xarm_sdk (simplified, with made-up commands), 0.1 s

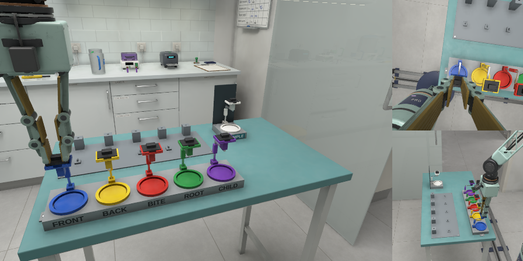R 358 -241 165, 3 1 -100, -1 -100 -1, 21. Base. Camera -153 -353 411, 85 -33 -41, -35 -94 2
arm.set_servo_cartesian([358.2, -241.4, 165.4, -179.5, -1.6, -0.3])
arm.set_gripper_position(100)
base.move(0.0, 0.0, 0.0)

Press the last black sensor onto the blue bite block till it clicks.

arm.set_servo_cartesian([357.8, -242.8, 165.9, -180.0, -1.5, -0.3])
arm.set_gripper_position(63)
